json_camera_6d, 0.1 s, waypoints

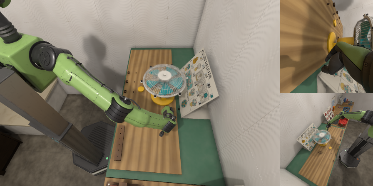R 214 144 932, 67 21 71, -47 -62 63, 11, tips 15 28 124, 15 65 125, 7 44 74, -10 41 66. Base. Camera 887, -7 -61 -79
{"arm": {"position": [0.214, 0.144, 0.932], "rotation": [-0.575, 0.752, 0.322, -0.466, -0.625, 0.627], "gripper": 0.011, "thumb": [0.015, 0.028, 0.124], "index": [0.015, 0.065, 0.125], "middle": [0.007, 0.044, 0.074], "ring": [-0.010, 0.041, 0.066]}, "base": [0.000, 0.000, 0.000]}

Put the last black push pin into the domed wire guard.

{"arm": {"position": [0.230, 0.122, 0.958], "rotation": [-0.574, 0.688, 0.444, -0.359, -0.699, 0.619], "gripper": 0.011, "thumb": [0.015, 0.028, 0.125], "index": [0.015, 0.066, 0.126], "middle": [0.007, 0.044, 0.073], "ring": [-0.010, 0.041, 0.066]}, "base": [0.000, 0.000, 0.000]}
